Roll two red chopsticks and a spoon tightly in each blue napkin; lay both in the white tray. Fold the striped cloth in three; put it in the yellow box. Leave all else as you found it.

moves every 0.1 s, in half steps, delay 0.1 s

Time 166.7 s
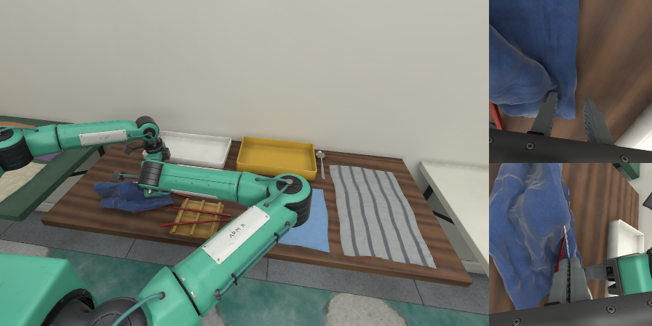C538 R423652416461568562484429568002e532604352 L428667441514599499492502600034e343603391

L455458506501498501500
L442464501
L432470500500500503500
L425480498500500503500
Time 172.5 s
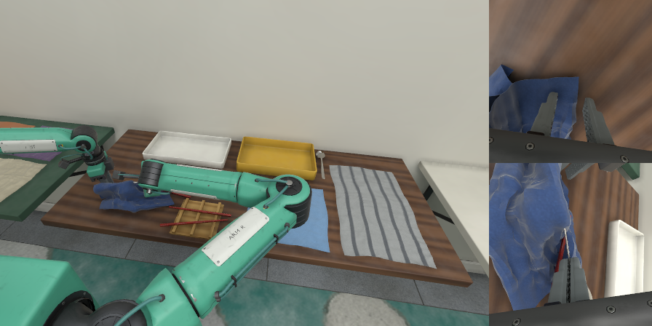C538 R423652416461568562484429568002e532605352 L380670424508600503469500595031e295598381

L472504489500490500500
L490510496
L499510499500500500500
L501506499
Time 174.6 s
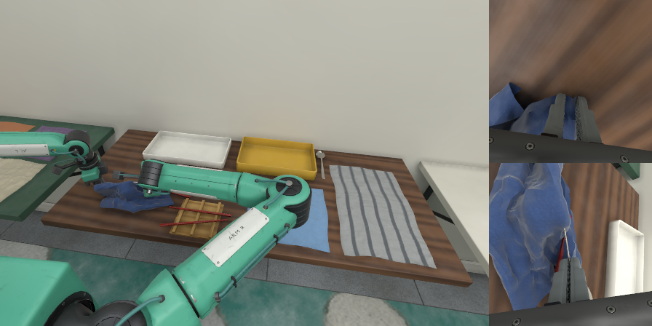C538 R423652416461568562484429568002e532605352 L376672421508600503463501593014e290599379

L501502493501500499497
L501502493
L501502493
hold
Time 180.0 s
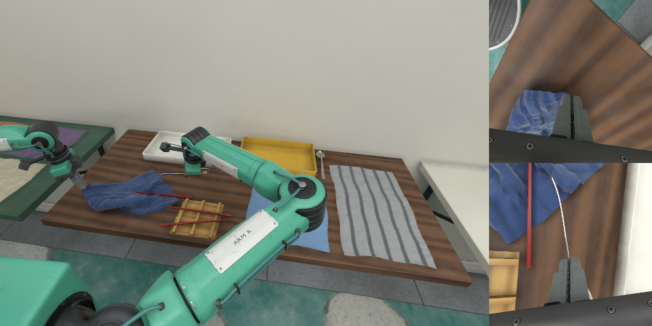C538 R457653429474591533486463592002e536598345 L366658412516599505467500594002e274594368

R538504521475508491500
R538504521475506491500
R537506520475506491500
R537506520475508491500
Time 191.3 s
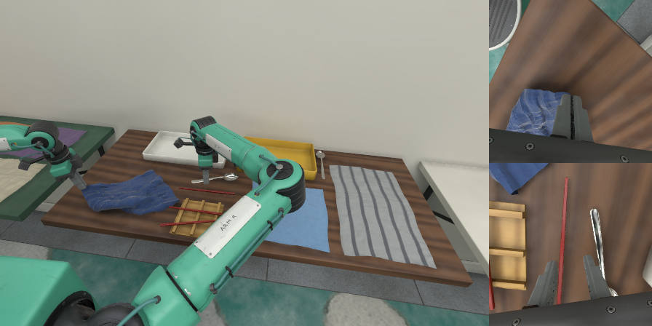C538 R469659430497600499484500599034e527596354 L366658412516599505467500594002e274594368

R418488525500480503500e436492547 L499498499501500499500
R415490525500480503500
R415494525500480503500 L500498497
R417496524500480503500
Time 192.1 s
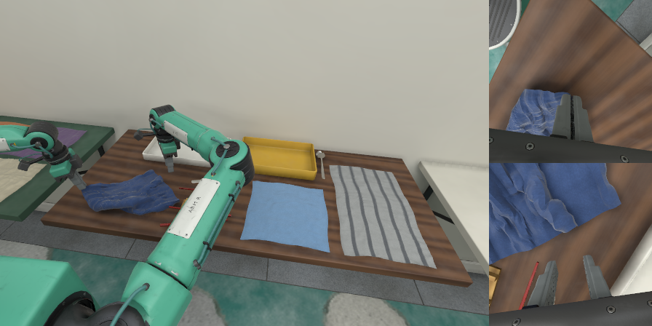C538 R432658442495600497454500589034e498596372 L366658412517598506467500594002e274594367

R432512517500480503500
R438516514500482503500
R445518513500482503500
R455520508501480501500
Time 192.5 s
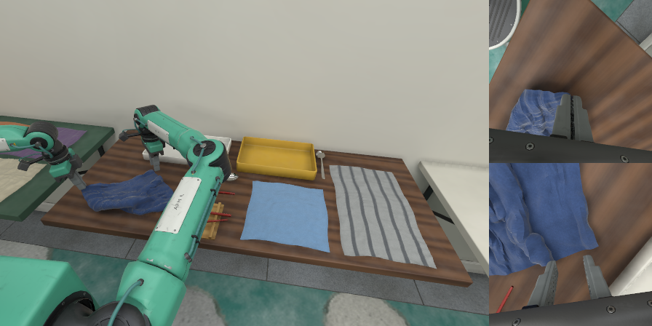C538 R417661446494600495441500581034e484600378 L366658412517598506467500594002e274594367

R465522504501480501500
R482512501
hold
R503498497
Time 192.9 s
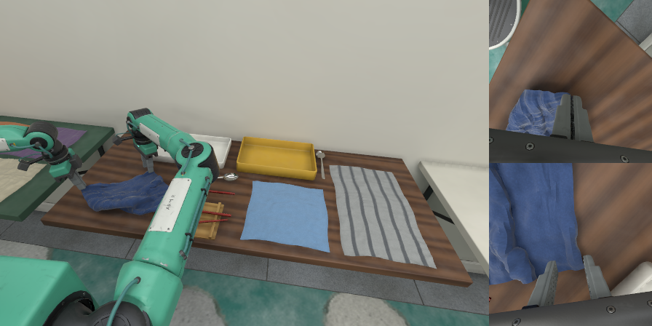C538 R411665448494600495433500574034e476603380 L366658412517598506467500594002e274594367

hold
R503498497500498500500
hold
R499508499
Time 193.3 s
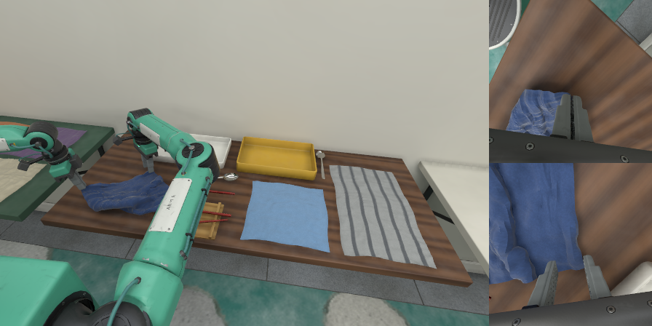C538 R411665448494600495432500574034e476603380 L366658412517598506467500594002e274594367

R496524501
R497530503
R500524500
R501516499
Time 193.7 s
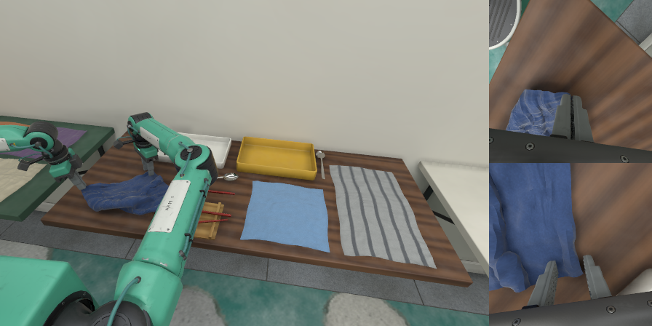C538 R410670448494600495432500574034e475606381 L366658412517598506467500594002e274594367

R501508499e494506500
R501504499e494502500
Re493502501
hold
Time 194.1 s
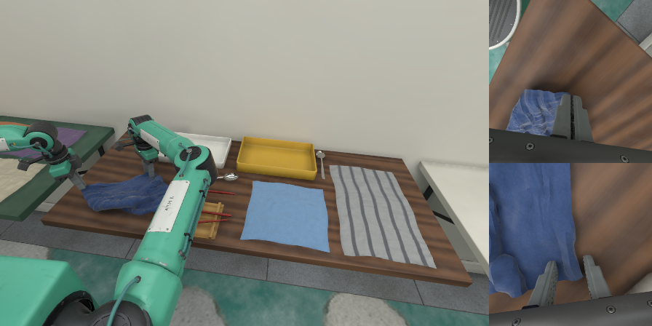C538 R410672448494600495432500574034e474607381 L366658411517598506467500594002e274594367

hold
R504502496500500503495
R506502494501500501490
R506502492500500500500
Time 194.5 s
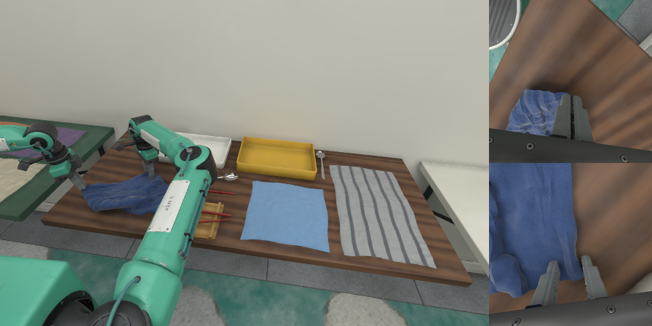C538 R410672448493600495432499574024e475606381 L366658411517598506467500594002e274594367

R504502493500500500495
R506502494
R507502493500500500495
R506502492
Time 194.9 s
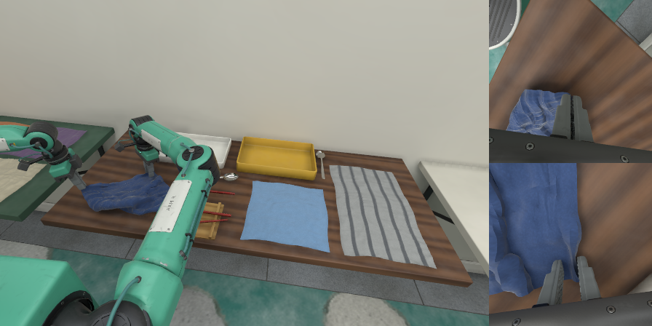C538 R411672447494600495432499574014e476606380 L366658411517598506467500594002e274594367

R506502492499500501496
R507502493
R507502493500500500495
R507502493500500500495
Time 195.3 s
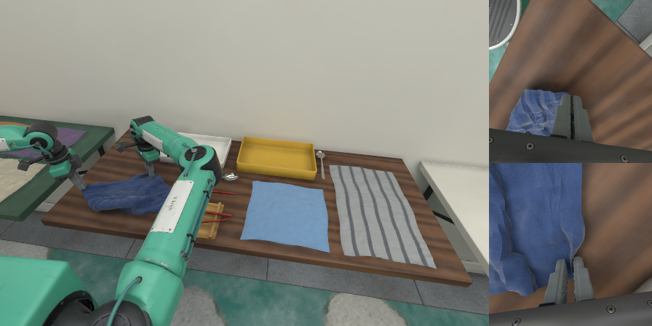C538 R412672446493600495432499574002e478606380 L366658411517598506467500594002e274594367

R506502494
R503502494
R503502494
hold
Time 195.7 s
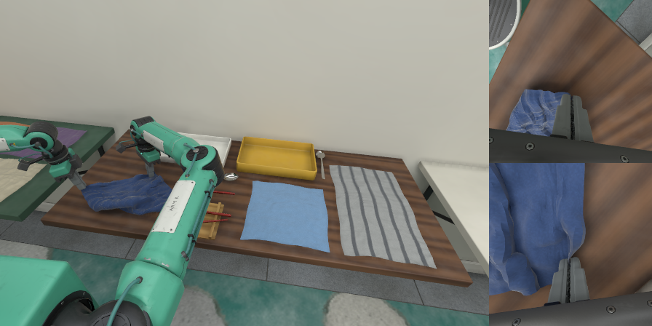C538 R412672446493600495432499574002e479606380 L366658411517598506467500594002e274594367

hold
R503478497500504503500 L501488499503494503500
R504454496503510506500 L500478500504486504500
R507440496503510506500 L499474499504484504500
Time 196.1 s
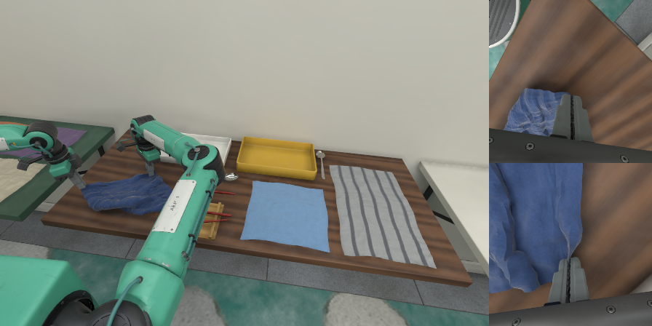C538 R413669446492600495434498575002e480605380 L366656412515599507464499593002e274593367

R507440496501510507500 L499476499504484504500
R504444496501510507500 L497476500503484506500
R506444497503510506500 L497476500503484506500
R504442496503510506500 L499476499506484506500
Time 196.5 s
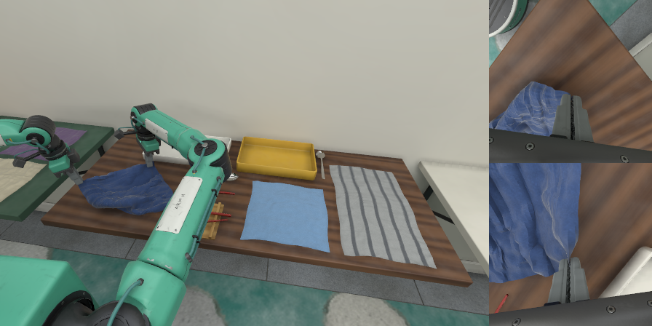C538 R414656445487599498440494580002e484599378 L365651412511599511452495588002e275590367

R504444496503510506500 L499476499506486506500
R506454492504510507500 L497474500507494504500
R507464487506508508500 L499470501508504503500
R507466484508508508500 L497464503510510504500
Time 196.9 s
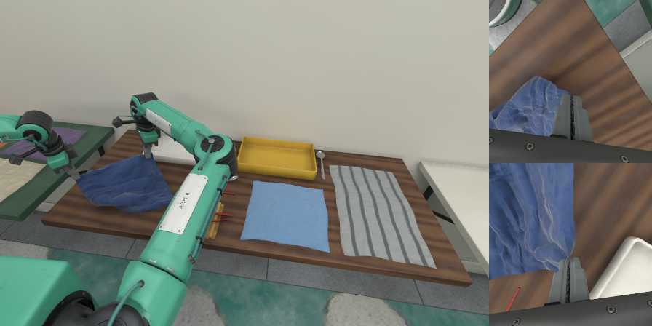C538 R415645444482598502447489584002e488594376 L364646412507598517447489584002e276586366

R509462483508512508500e535480482 L496460504513512504500
R510456482510514510500e537478480 L496456507513514504500
R510452482513514510500e538480479 L494452508514516506500
R510450482514516509500e534474477 L494450511517518506500
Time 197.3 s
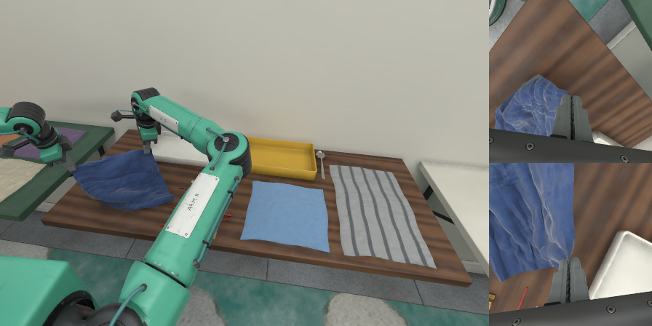C538 R416637441476596511456479587002e497590372 L363637414506597525456480587002e275583364

R509446480514518509500e533472476 L493446516517518506500
R507444479516518507500 L493446518517520506500
R507444482518520507500 L493444521520522506500
R506442483520524506500 L491442528520522506500e493486487
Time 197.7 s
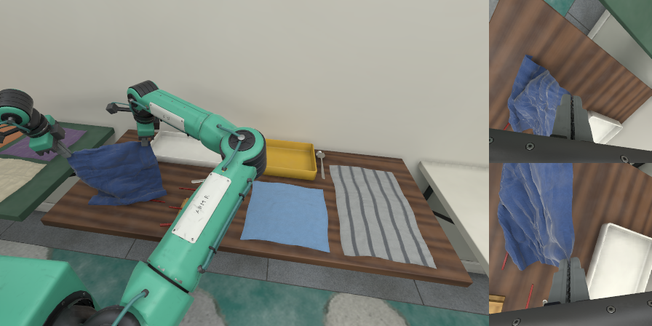C538 R418625437473593526470466589002e505583366 L361625418506593537470467589002e273579361

R503442486518524504500 L490440535520524506500e493488487
R500444489518524504500 L489442540520524503500e492496489
R499446493518524504500 L489446540518524501500
R496448496518522501500 L490448541518522501500
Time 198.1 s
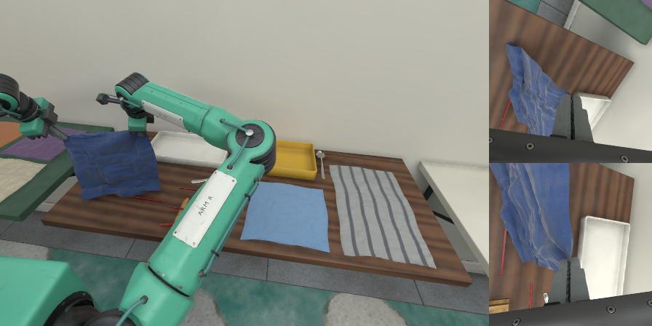C538 R418613434476586544488452587002e509575360 L359613426511587548488453587002e271577358

R494454497517520500500 L491454540518520501500
R494460503514518500500 L493460541516518501500
R494462508513516501500 L491462542514516500500
R493466513511514500500 L491466542513514499500
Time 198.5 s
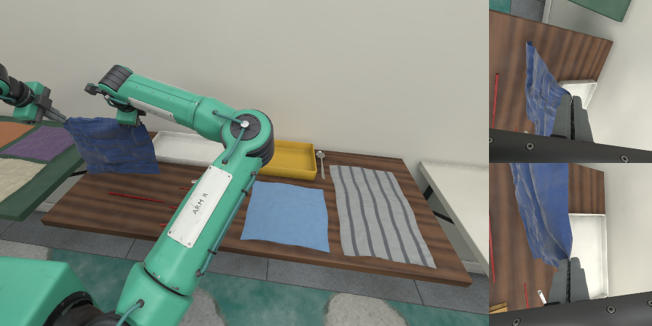C538 R417603435483580557501442581002e507568357 L357603436518581556501443582002e270578357

R493470513510512499500 L494470540510512499500
R493476513510510499500 L496474535508510500500
R496480513508508500500 L496480530508508500500e506498506
R499486507 L499488516
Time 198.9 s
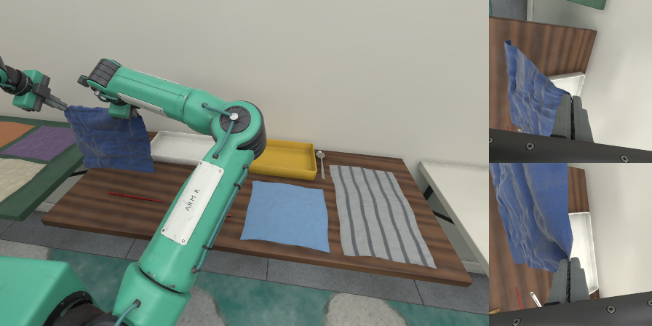C538 R415597438489576564508436576002e503564357 L355597445523577560508437577002e270579358

L500494503503502500500
L503498497
hold
R503498497500502500500
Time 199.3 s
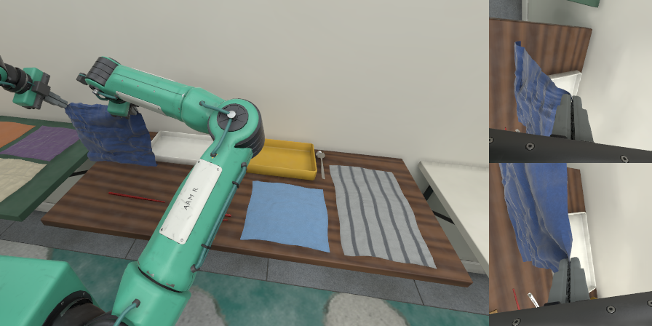C538 R415596439489575565509435576002e502563357 L355597446524575561509436576002e270578358

hold
hold
L504498496
hold
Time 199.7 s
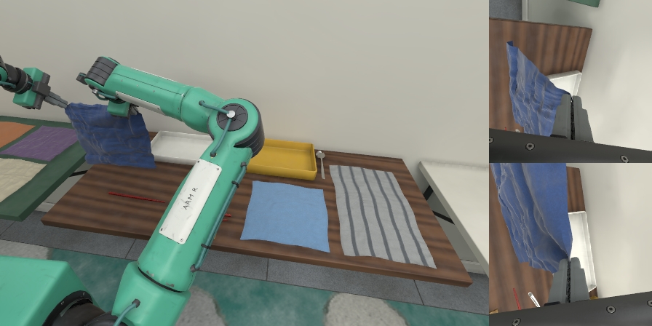C538 R415596439490575565509435576002e502563357 L355597446524575561509436576002e270578358

hold
hold
hold
hold
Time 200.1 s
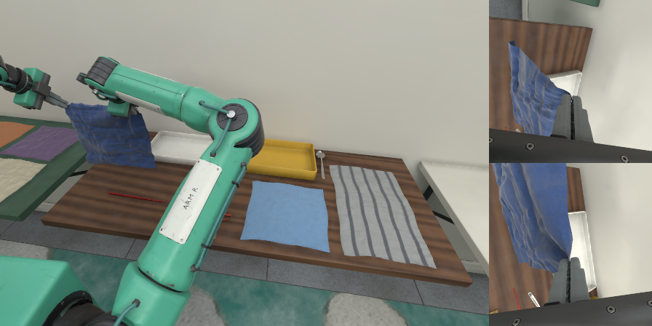C538 R415596439490575565509435576002e502563357 L355597446524575561509436576002e270578358

hold
hold
hold
hold
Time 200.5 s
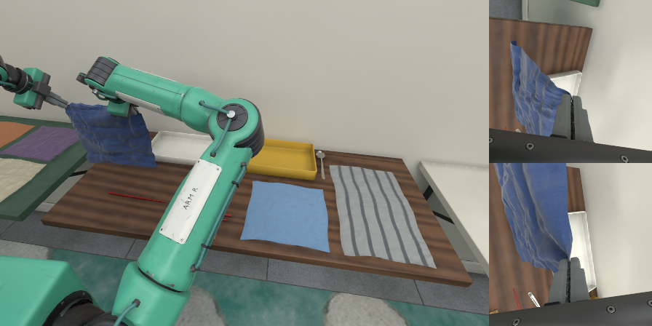C538 R415596439490575565509435576002e502563357 L355597446524575561509436576002e270578358

hold
hold
hold
hold
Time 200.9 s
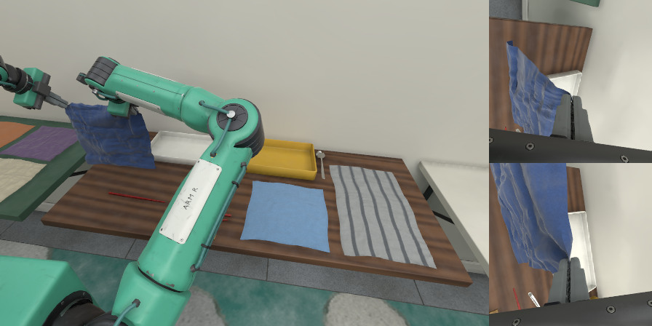C538 R415596439490575565509435576002e502563357 L355597446524575561509436576002e270578358

hold
hold
hold
hold
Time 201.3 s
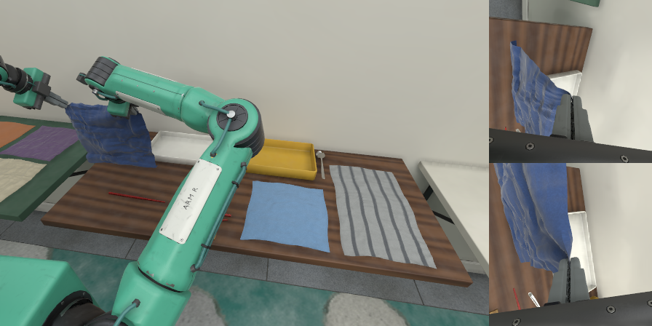C538 R415596439490575565509435576002e502563357 L355597446524575561509436576002e270578358

R504500513 L506498514
R508502528 L508500531
R514506537 L513504538500502500500
R516508535 L513506538
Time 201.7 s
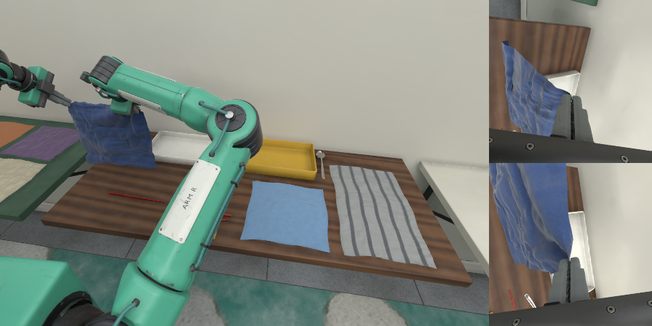C538 R416597443490575565509435576002e501564358 L356597451524576561509436576002e272578360

R513510530500502500500e490510510 L513510533
R511514528 L511514528
R511518523 L510518524
R511526517 L510524518
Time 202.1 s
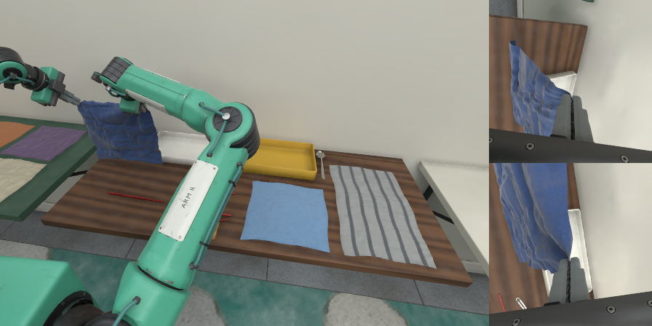C538 R419600451491575565510436576002e499566360 L358600458525576561509436576002e277580364

R510536513 L510536513
R507546507 L508546506e503516508
R506548494 L506548494e494516503
R504544482 L500544483e487518499
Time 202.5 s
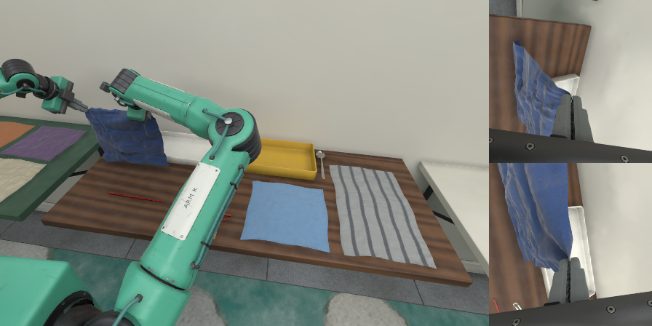C538 R420609453491575565510436576002e500570362 L360610461525576561510436576002e278583367

R501542467 L499542467500502500500e480518491
R500542458 L497542458
R500542455 L497542455
R500544455 L499544453
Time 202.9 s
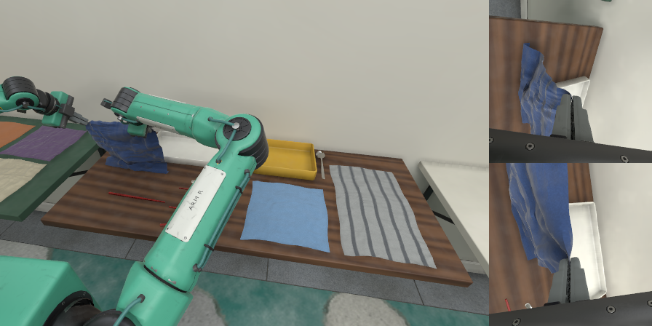C538 R421619446491575565510435576002e504573361 L359619454525575561510435576002e273586364

R499544456 L499542456
R499542456e510508499 L499540456497500500500
R499540453e507506499 L499542453
R499540453497502500500e506508500 L497542452499500501500
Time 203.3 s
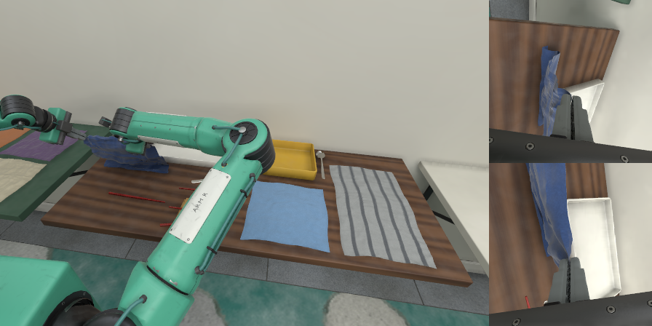C538 R420629437491575565510435576002e508575360 L359629445525576560510436576002e268590361

R499540453496502499500 L497540452497498503500
R499538453496500499500 L499538453
R499540451496500499500 L499538451496500501500
R499540451496502499500 L499538451496500501500e487510490
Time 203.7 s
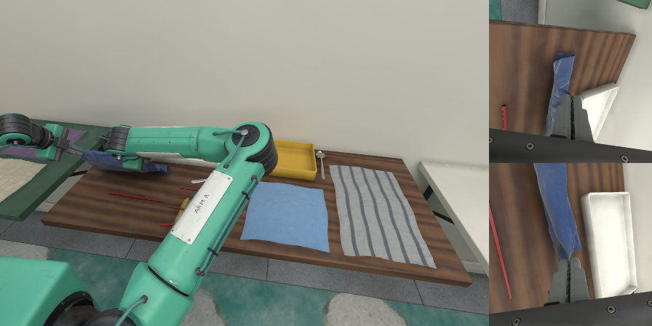C538 R419639427492577563510437577002e509576360 L358639434524577559510438577002e264593358

R497538452494502500500 L496538453496498501500e492506492
R497538452494500500500 L496536453494498503500
R499536453494500500500 L497536452493500504500
R499534453493502499500 L496536453493500504500
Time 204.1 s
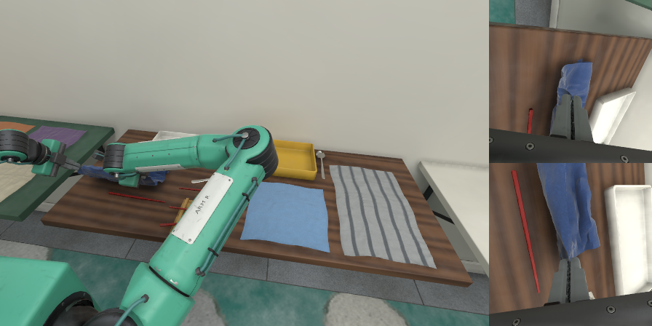C538 R419648416492579561510440580002e510579361 L358647424522580556510441580002e261595356

R497534455493502499500e492506508 L497534455494500503500
R499532456493502499500 L497532455494498503500
R499532456492502500500 L496530456493498504500
R497530458492500500500 L497530458492500503500
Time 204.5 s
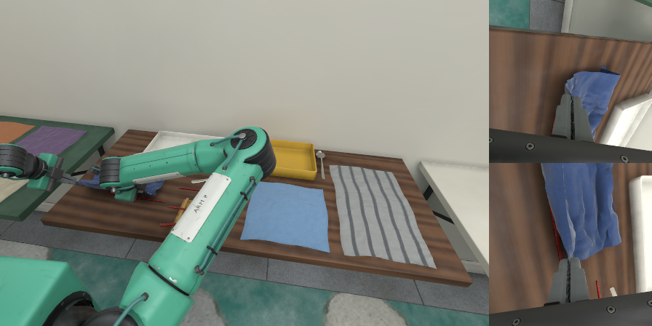C538 R418655407494582556511445583002e509581363 L357655414520583553510445583002e260598354

R497528460492500500500 L497528460492500503500
R499526462492502497500 L496526462492498503500
R500524463492502497500 L499524462492498503500e503500503
R499522465492500500500 L499522465493500504500
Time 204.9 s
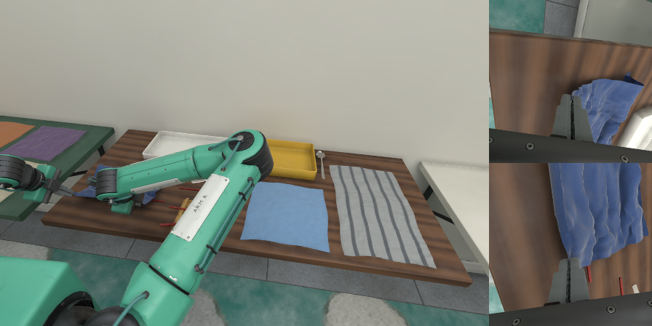C538 R417662398495586551511450586002e508584364 L356662406518586547510451586002e259600353

R497522466492502500500 L499520467493500504500
R497520469492502500500e490504507 L499520470493498504500
R499516473493500499500 L499516473493500504500
R501514476493500499500 L500512475494500503500
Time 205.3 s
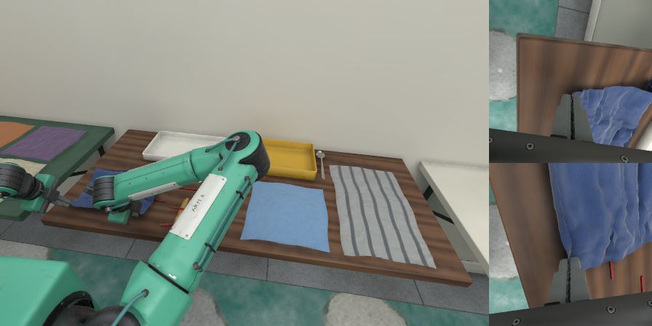C538 R417667392496589545512455589002e506585366 L355667399515589543511455589002e259601354

R501508484 L500506483496500501500
hold
R500498497
hold
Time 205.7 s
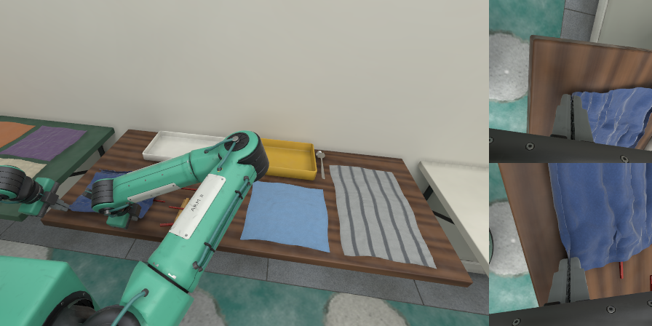C538 R417668389496590543511458590002e505586367 L355668397514590540512458590002e259601354

hold
R501498499501500501518
hold
hold
hold
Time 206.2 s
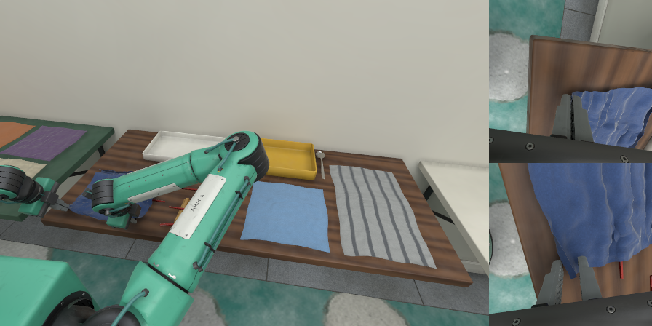C538 R417668389496590543512457590020e506586366 L355668397514590541512458590002e259601354

R501496499499500499500
R506486497493502499500
R508472500484502499500
R517468511480502500503
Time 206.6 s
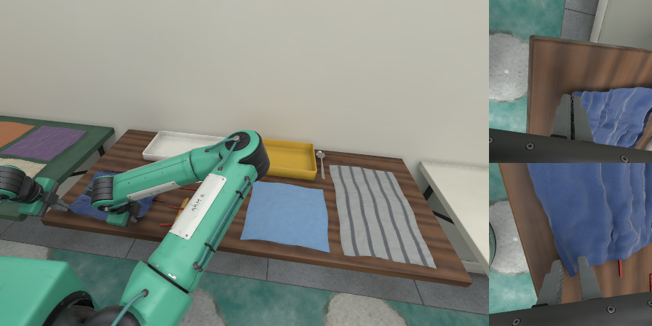C538 R417666389497592540512461591020e506585366 L355668397514590541512458590002e259601354

R525472525480502500500
R531482540482502499500 L501500499
R532490547482502499500
R531498548482502499500
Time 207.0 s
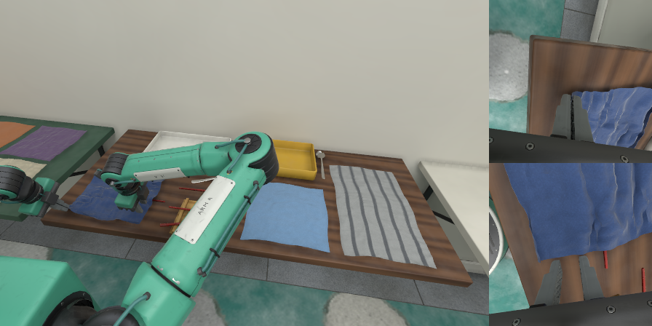C538 R423661396498597525513475596023e511584363 L355668397514590541512458590002e259601354

R531504548482502499500
R528510545480502500500
R525514540482502499500
R520518531482502499500e487516513
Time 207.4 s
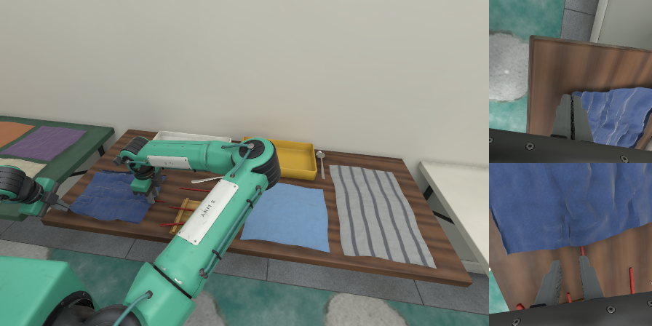C538 R429663407499599510515490598023e513588363 L355668397514590541512458590002e259601354

R514518523483502500500
R508510511492502500500
hold
hold
